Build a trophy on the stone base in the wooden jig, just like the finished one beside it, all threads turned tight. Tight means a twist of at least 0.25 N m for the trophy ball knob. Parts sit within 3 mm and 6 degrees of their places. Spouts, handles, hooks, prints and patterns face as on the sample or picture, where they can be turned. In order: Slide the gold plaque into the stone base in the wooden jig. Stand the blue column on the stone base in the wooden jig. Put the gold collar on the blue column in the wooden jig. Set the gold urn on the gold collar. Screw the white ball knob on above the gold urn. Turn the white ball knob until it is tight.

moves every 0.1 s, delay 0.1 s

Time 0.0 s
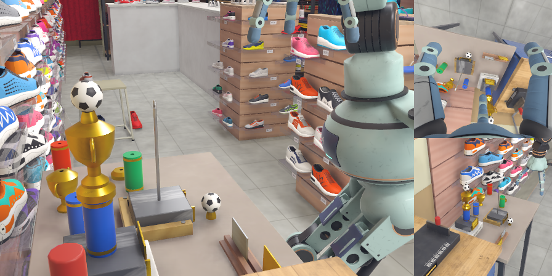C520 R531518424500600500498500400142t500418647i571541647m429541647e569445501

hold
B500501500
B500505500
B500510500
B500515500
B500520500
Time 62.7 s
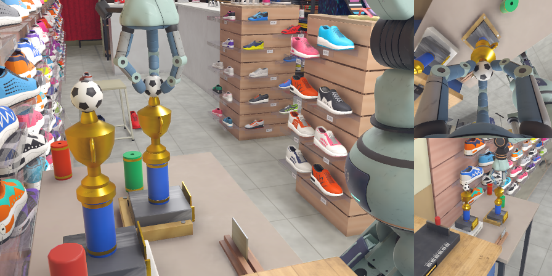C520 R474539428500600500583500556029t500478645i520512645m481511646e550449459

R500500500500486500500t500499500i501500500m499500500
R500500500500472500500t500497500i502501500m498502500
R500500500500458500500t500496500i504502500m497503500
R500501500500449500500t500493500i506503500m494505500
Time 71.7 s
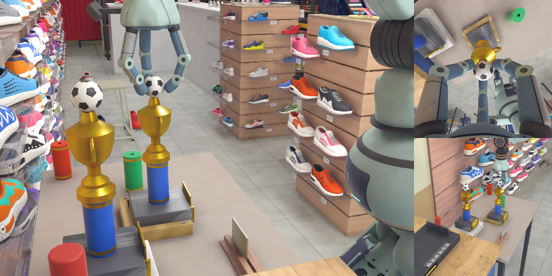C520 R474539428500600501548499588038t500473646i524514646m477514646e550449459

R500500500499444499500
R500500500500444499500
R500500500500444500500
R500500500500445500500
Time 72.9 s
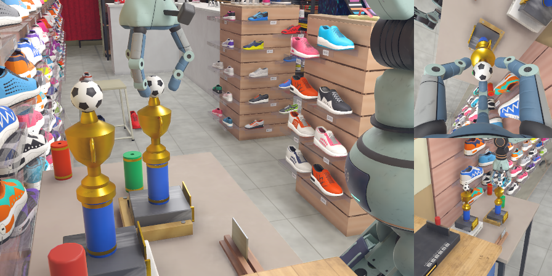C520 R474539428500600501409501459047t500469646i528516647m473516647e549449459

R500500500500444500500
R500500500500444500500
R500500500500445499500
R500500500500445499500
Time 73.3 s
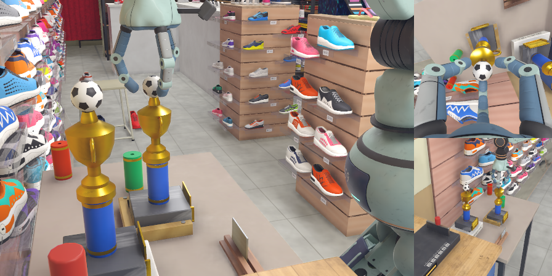C520 R474539428500600501469501405047t500469646i528516647m473516647e550449459

R500500500499445499500
R500500500499444500500
R500500500500444500500
R500500500500445500500
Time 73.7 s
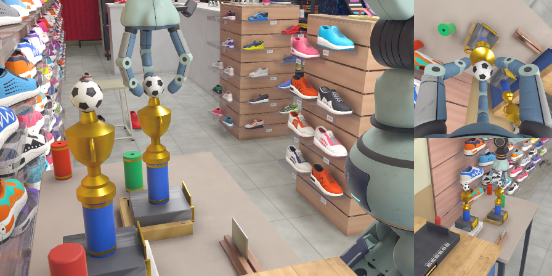C520 R474539428500600500550500413047t500469646i528516647m473516647e550449459

R500500500500445500500
R500500500500445500500
R500500500500446500500
R500500500500454499500
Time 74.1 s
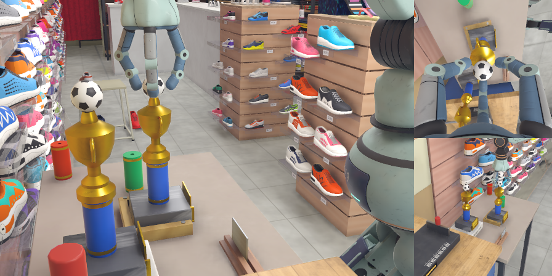C520 R474539428500600501598500478047t500469646i528516647m473516647e550449459

R500500500500465499500
R500500500500480500500
hold
R500500500500499500500
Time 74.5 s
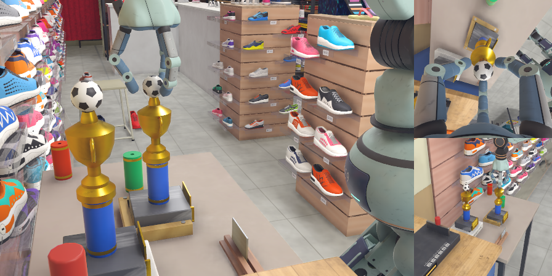C520 R474539428500600501598500521047t500469646i528516647m473516647e550449459

hold
hold
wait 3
R500501500
hold
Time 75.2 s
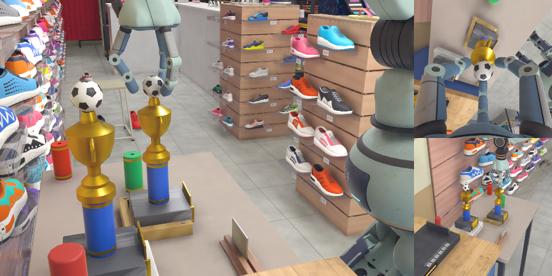C520 R474539428500600501598500521047t500469646i528516647m473516647e549449459

hold
hold
Rt500505500i495497500m505497500
hold
Rt500505500
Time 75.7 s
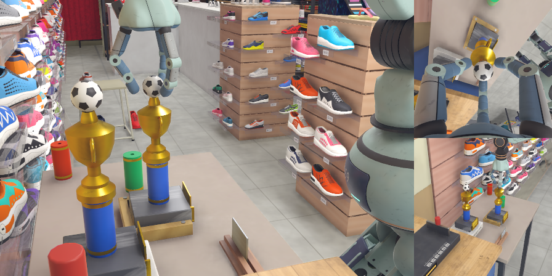C520 R474539428500600501598500521041t500472646i525514647m476514647e549449459

Rt500505500i495497500m505497500
Rt500505500i495497500m505497500
Rt500505500i495497500m505497500
Rt500501500i498499499m502499499
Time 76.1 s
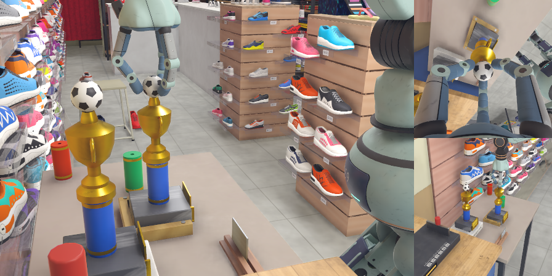C520 R474539428500600501598500521033t500476647i522512648m479512647e549449459

R500500500500503500500t500513494i483490491m516490491
R500500500500514500500t500524487i469482479m530482479
R500500500500528500500t500532480i461478469m538478469
R500499500500541501500m537478471
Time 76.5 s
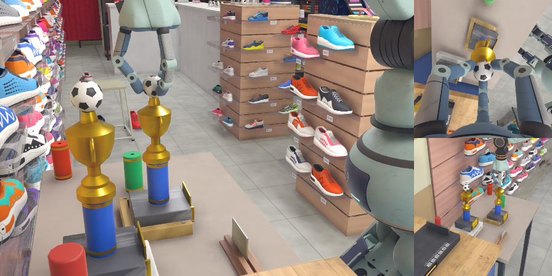C520 R474540428500600501600500500029t500478646i520511646m481511646e549449459

R500499500500551501500t500530482i462479470
R501499500500555500500m536478471
R501499500500555500500
R501499500500556501500
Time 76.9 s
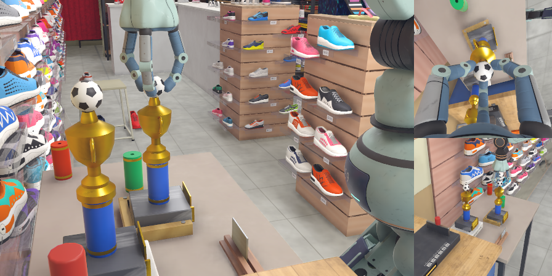C520 R474540428500600500571500429029t500478646i520511646m481512646e549449459

R500499500500555501500
R500499500500555500500
R500499500501555500500
R500499500501556500500
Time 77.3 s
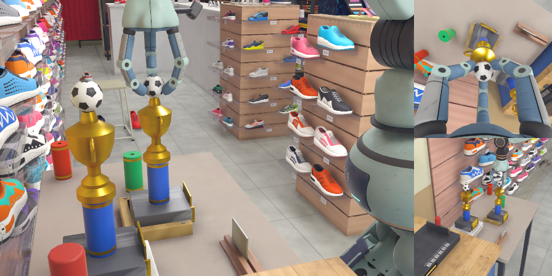C520 R474540428500600500496500400029t500478646i520511646m481512646e549449459

R500499499500556500500
R500499500500556501500
R500499500501555501500
R500499500501555500500
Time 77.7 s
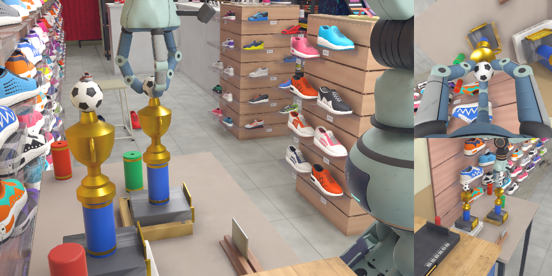C520 R474540428500600501423500436029t500478646i520511646m481512646e550449459

R500499500500556500500
R500499500500556500500
R500499500500556500500
R499499500501556501500
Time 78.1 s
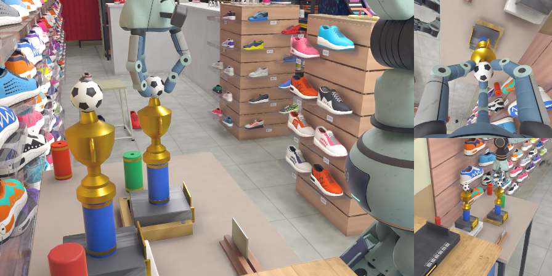C520 R474540428500600500401500514029t500478646i520511646m481511646e549449459

R499499500501555501500
R500499500500556500500
R500499501500556500500
R500499501500556500500
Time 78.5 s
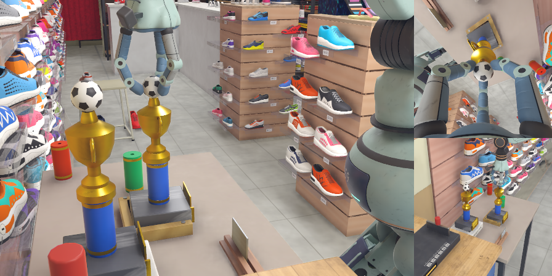C520 R474540428500600500444500583029t500478646i520511646m481511646e549449459

R500499500500555500500
R500499500501556500500
R499499500501555500500
R499499500500556501500
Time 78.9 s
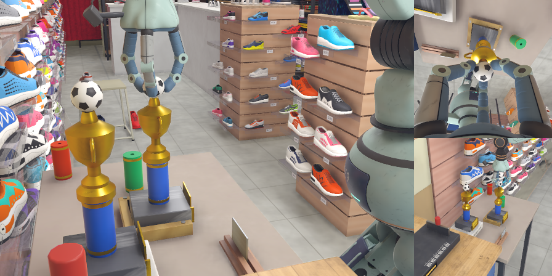C520 R474540428500600501522499597029t500478646i520511646m481511646e549449459

R500499501500554501500
R500499501500546500500
R500499501500536500500
R500499500501520500500t500527484i465480474m533479474
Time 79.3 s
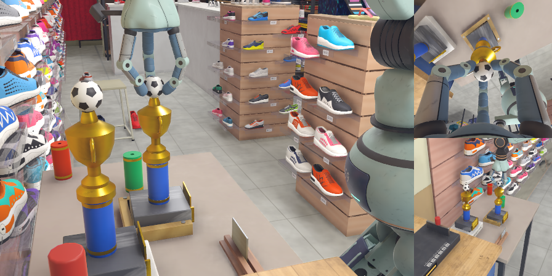C520 R474540428500600500579500561029t500478646i520512646m481511646e550449459

R500499500501507500500t500528483i464480473m534479473
R500499500500501500500t500523488i469483480m529482480
R500499501t500521490i472484483m526483483
Rt500516492i478488488m521487488
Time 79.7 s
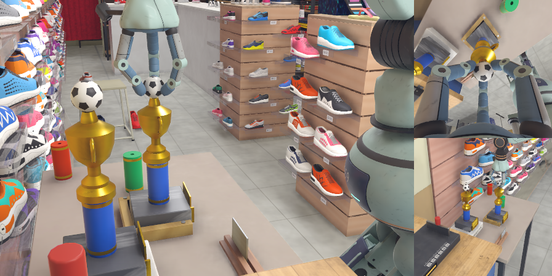C520 R474540428500600500583500556029t500478646i520512646m481511646e549449459

Rt500506498i492496497m508495497
Rt500499500i501500500m500501500
R499499501500499500500t500498500i503502500m498502500
R499500502500497500500t500496500i504502500m497502500
R500500501500486500500t500493500i506504500m494504500
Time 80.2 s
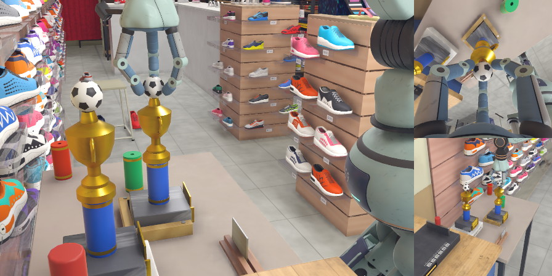C520 R474540428500600500582500558036t500474646i522513646m477513647e549449459

R500500501500472500500t500493500i505503500m494504499
R500500500500459500500t500496500m496503500
R500500500500449499500m499501500
R500500500500445499500
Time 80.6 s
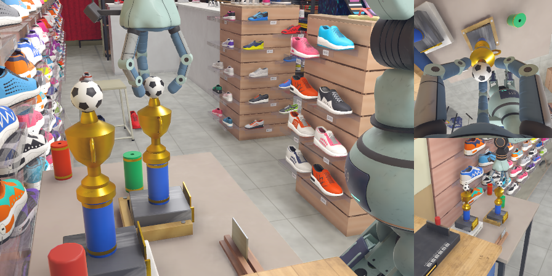C520 R474540428500600501537499593048t500468646i527516646m472516646e549449459

R500500500499445500500
R500500500499445500500
R500500500500445499500
R500500500500444499500
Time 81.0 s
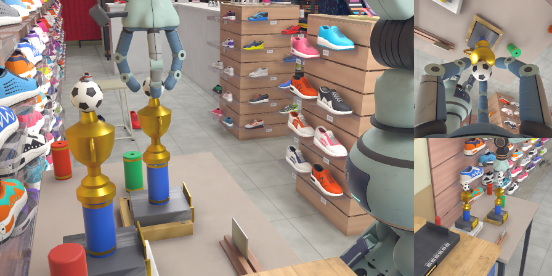C520 R474540428500600501458500591048t500468646i527516646m473516647e549449459

R500500500500444500500
R500500500499445500500
R500500500500444499500
R500500500500444499500
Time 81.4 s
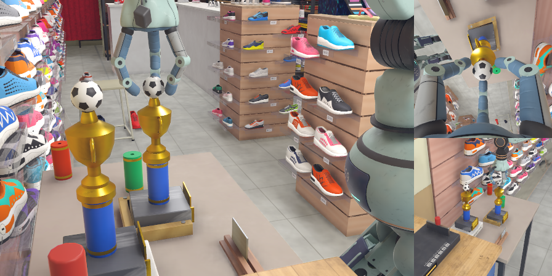C520 R474540428500600501404500529048t500468646i527516646m473516647e549449459

R500500500500444500500
R500500500499444500500
R500500500500445499500
R500500500500444499500
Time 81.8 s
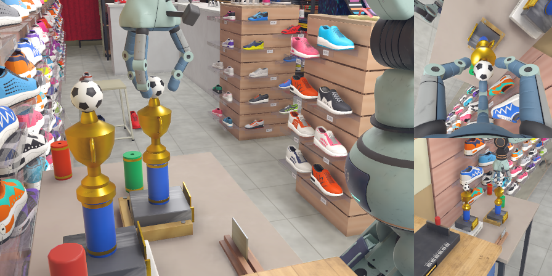C520 R474540428500600501414500449048t500468646i527516646m473516647e549449459

R500500500500444500500
R500500500499445500500
R500500500500444499500
R500500500500444500500
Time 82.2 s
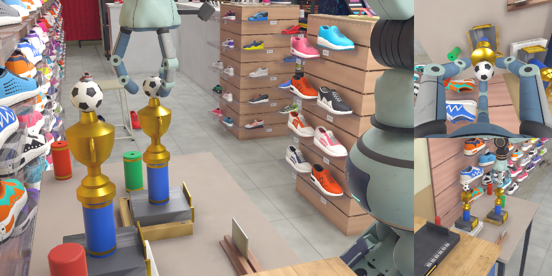C520 R474540428500600500480501402048t500468646i527516646m473516647e549449459

R500500500500445500500
R500500500500445500500
R500500500500444499500
R500500500500445499500
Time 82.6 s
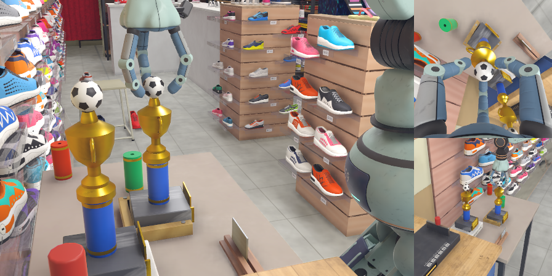C520 R474540428500600501559500419048t500468646i527516646m473516647e549449459

R500500500500444500500
R500500500499444500500
R500500500499446500500
R500500500500454500500
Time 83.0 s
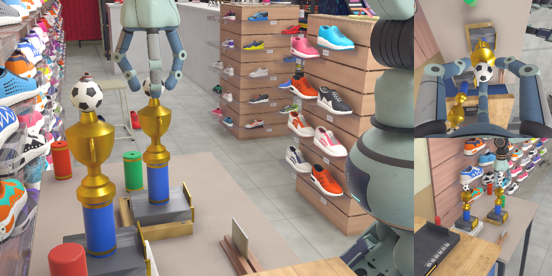C520 R474540428500600500599500489048t500468646i527516646m473516647e549449459

R500500500500465500500
R500500500500480500500
R500500500500493500500
hold
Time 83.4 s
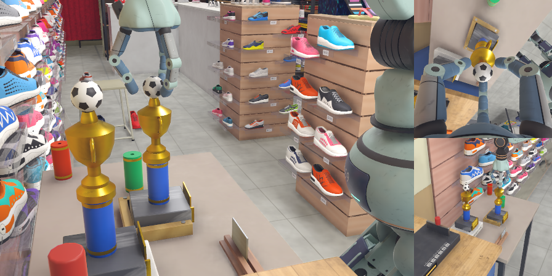C520 R474540428500600500597500522048t500468646i527516646m473516647e550449459

hold
Rt500504500i496497500m504497500
hold
Rt500504500m504497500
Rt500504500i496498500m504497500
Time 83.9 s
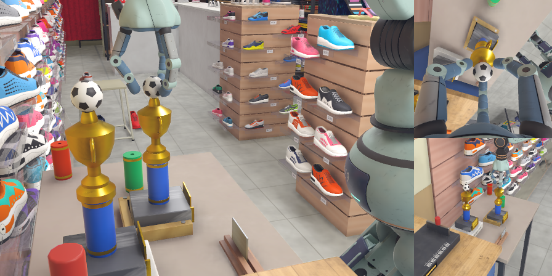C520 R474540428500600500598500522039t500472646i524514646m476514647e550449459

Rt500504500i496498500m504498500
Rt500504500i496498500m501500500
Rt500504500i496498500m500500499
R500500500500503500500t500499500i496498500
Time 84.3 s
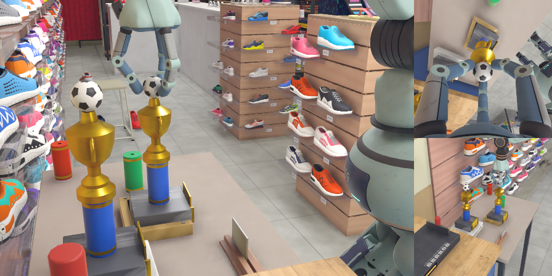C520 R474540428500600500598500522034t500476647i521512647m477513647e550449459

R500500500500514500500t500511496i486492493m516490493
R500500500500528500500t500520490i475485484m528484484
R500500500500542500500t500523488i473485481m530482482
R500500500500551500500t500522489i473486482m528483483
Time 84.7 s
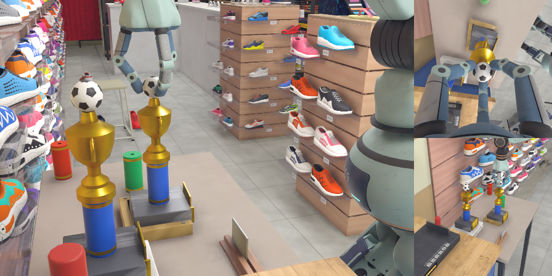C520 R474540428500600500599500484029t500478646i519510646m480513646e549449459

R499499500501555500500t500523488i471485481m529482481
R499499500501555500500t500525486i468483477m532480477
R499499500500556501500t500528484i465482473m535478474
R500499501500556501500t500529483i463481471m536477472
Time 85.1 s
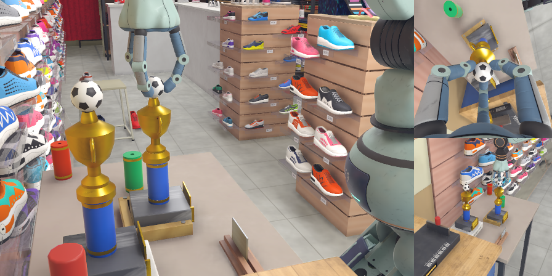C520 R474540428500600500555500417029t500478645i519510646m480513646e549449459

R500499501500556500500
R499499500501555500500
R499499500501556500500
R499499501500557500500
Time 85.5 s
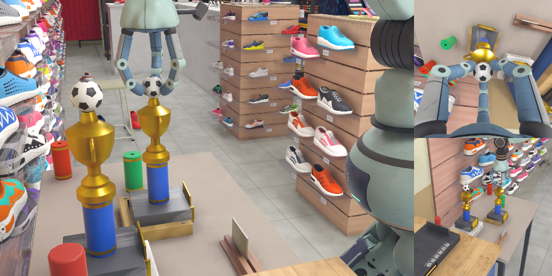C520 R474540428500600501476501403029t500478645i519510646m480513646e549449459

R499499501500556501500
R499499501501555501500
R500500501501556500500
R500500501500556500500
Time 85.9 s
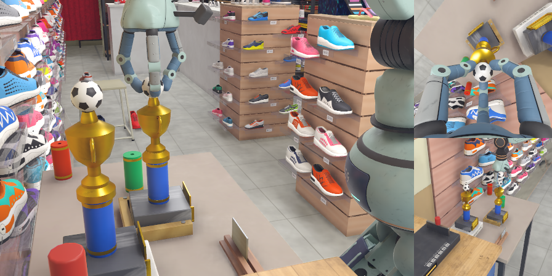C520 R474540428500600501412500453029t500478645i519510646m480513646e549449459

R499499501500556500500i463483472m535476473
R499499501500556500500
R499500500501556501500
R500500500501556501500
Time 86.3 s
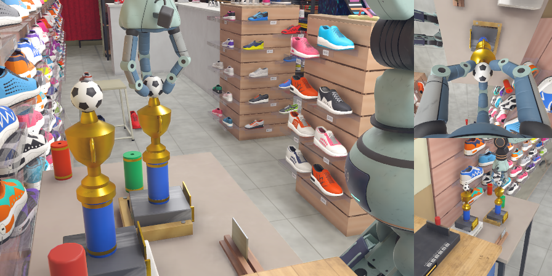C520 R474540428500600500406500535029t500478645i518510645m479512646e549449459

R500499501500555500500
R500499502500555500500
R500499501500556500500
R501500500501556500500
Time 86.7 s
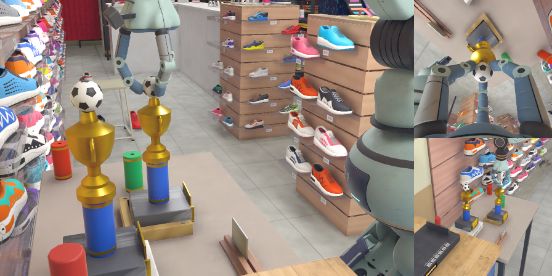C520 R474540428500600500462500593029t500478645i518510645m479512646e549449459

R501500501501556500500
R501499501501556501500
R500499501500555501500
R500499501500553501500
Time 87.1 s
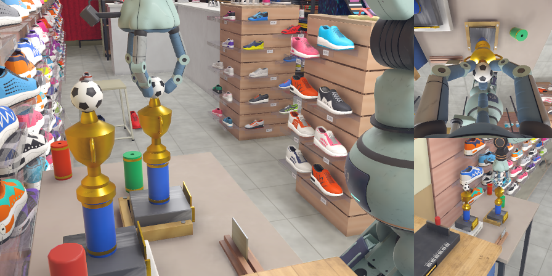C520 R474540428500600500543500590029t500478645i518511645m479512646e549449459

R500499501500547500500
R500499500501536500500
R500499500501521500500t500527485i466484475m534478475
Rt500521489i472487482m528481482
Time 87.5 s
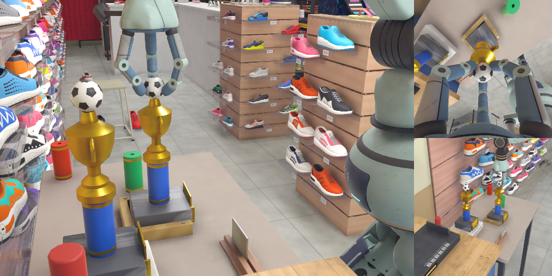C520 R474540428500600501583499556029t500478645i518511645m479512646e549449459

Rt500520490i472488483m527481483
hold
hold
hold
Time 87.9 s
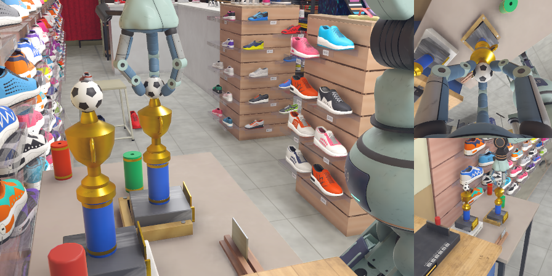C520 R474540428500600501583499555029t500478645i518512646m478512646e549449459

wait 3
Rt500511496i485493493m515490493
R500499499t500499500i499500500m501500500
R501499498t500498500i502501500m498501500
R502499498500497500500t500496500i503502500m497502500
R501500498500486500500t500494500i506503500m495503500
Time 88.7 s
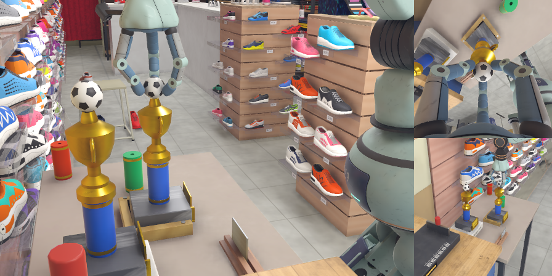C520 R474540428500600501582499557035t500475646i521513647m477513646e549449459

R501500499500472500500t500493500i507504499
R500500500500459500500t500495500
R500500500499450500500i503501500m499501500
R500500500499446499500t500500501
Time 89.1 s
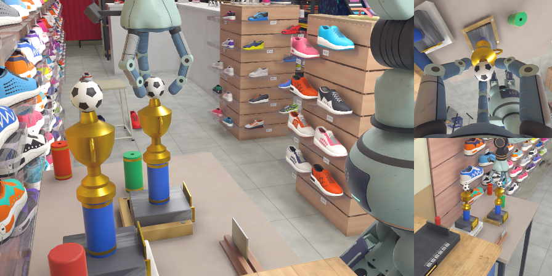C520 R474540427500600500539500592048t500469646i527517646m472516647e550449459

R500500500500444499500
R500500500500444500500
R500500500500445500500
R500500500500444500500
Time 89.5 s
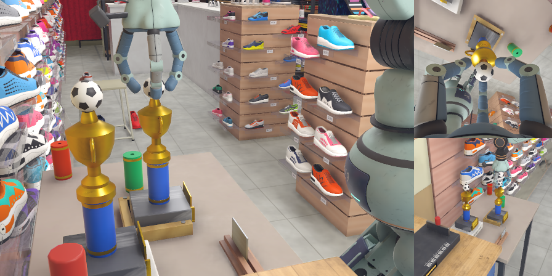C520 R474540427500600501458499591047t500469647i528516646m473516647e550449458

R500500500499444499500
R500500500499445499500
R500500500500445500500
R500500500500445500500
